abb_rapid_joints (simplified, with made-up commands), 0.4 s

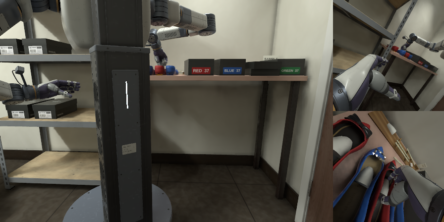R joints 83 82 -92 127 53 -93 79, 414 -425 849, -26 -13 -96, 77 -62 -13, 37, tips 16 11 124, 15 81 125, 6 45 63, -10 43 56, -22 42 51. L joints -37 38 -4 116 131 -57 -46, 237 123 764, -30 -93 -23, -87 36 -34, 96, tips 15 12 123, 21 -106 124, 4 -106 125, -13 -107 122, -28 -104 102. Torso joints 601. Base. Camera -727 171 854, 85 -47 -21, -49 -87 0
T_ROB_R: MoveAbsJ [83.4,81.9,-92.5,126.8,52.6,-93.2,79.1], v10, fine, tool0;
T_ROB_R: g_MoveTo 37.4;
T_ROB_R: Set_thumb [16.4,10.6,124.2];
T_ROB_R: Set_index [15.0,81.0,125.3];
T_ROB_R: Set_middle [6.4,45.0,63.0];
T_ROB_R: Set_ring [-10.2,43.2,55.8];
T_ROB_R: Set_little [-22.0,41.6,51.1];
T_ROB_L: MoveAbsJ [-36.9,37.5,-3.8,115.6,130.8,-56.6,-45.7], v10, fine, tool0;
T_ROB_L: g_MoveTo 96.0;
T_ROB_L: Set_thumb [15.0,12.0,123.1];
T_ROB_L: Set_index [21.1,-105.7,124.2];
T_ROB_L: Set_middle [4.0,-106.2,125.3];
T_ROB_L: Set_ring [-12.5,-106.9,121.5];
T_ROB_L: Set_little [-28.1,-104.4,102.2];
Set_torso [600.9];
Set_base [0.0,0.0,0.0];

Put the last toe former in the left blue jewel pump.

T_ROB_R: MoveAbsJ [83.7,81.9,-92.2,126.9,52.9,-93.6,78.8], v10, fine, tool0;
T_ROB_R: g_MoveTo 40.5;
T_ROB_R: Set_thumb [15.4,8.0,124.2];
T_ROB_R: Set_index [15.0,85.2,125.3];
T_ROB_R: Set_middle [6.4,43.3,72.8];
T_ROB_R: Set_ring [-10.0,41.1,63.2];
T_ROB_R: Set_little [-21.3,39.0,58.1];
